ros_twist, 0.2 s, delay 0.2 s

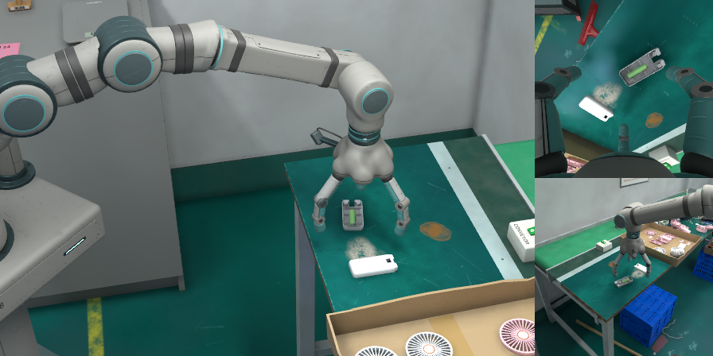R 510 555 60, 0 0 -100, 51 86 0, 157, tips 0 -89 179, 76 44 179, -76 44 179. Camera 1148 -644 1201, -46 64 -61, 83 56 -3

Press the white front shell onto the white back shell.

twist: {linear: {x: 0.058, y: -0.062, z: -0.001}, angular: {x: 0.01, y: 0.01, z: 1.43}}
gripper: {position: 0.128}
thumb: {thumb_x: 0.000, thumb_y: 0.031, thumb_z: 0.000}
index: {index_x: -0.032, index_y: -0.018, index_z: -0.001}
middle: {middle_x: 0.030, middle_y: -0.022, middle_z: -0.001}
